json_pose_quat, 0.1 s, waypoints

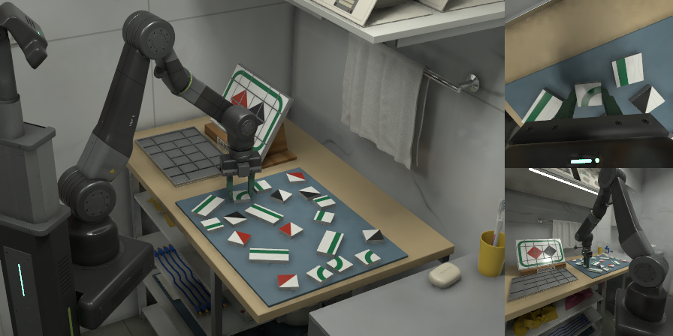R 411 -268 28, 0 0 -100, 62 -78 0, 47. Base. Camera -1330 -1089 1215, 79 36 -50, 42 -91 2
{"arm": {"position": [0.411, -0.268, 0.028], "rotation": [0.001, 0.944, 0.330, 0.002], "gripper": 0.047}, "base": [0.000, 0.000, 0.000]}

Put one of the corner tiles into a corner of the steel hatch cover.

{"arm": {"position": [0.412, -0.268, 0.029], "rotation": [-0.001, 0.944, 0.330, 0.001], "gripper": 0.037}, "base": [0.000, -0.001, 0.000]}
